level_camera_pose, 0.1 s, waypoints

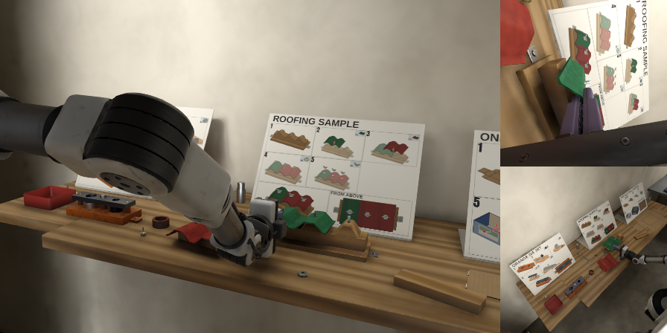R 70 326 923, 36 10 93, 3 -100 9, 2. Base. Camera 396, 1 22 97, 100 -3 0
R518582481536510593503400509002 B500500500

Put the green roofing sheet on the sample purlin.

R518582481536510593503401510026
